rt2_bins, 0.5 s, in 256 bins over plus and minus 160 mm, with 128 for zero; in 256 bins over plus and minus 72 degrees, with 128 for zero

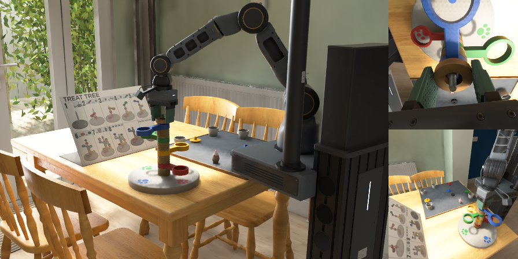R 381 343 237, 0 1 -100, 95 32 0, 51. Base. Camera -903 1136 592, 78 -57 -25, -59 -81 0

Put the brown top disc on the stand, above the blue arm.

0 128 128 125 128 128 128 70 128 128 128
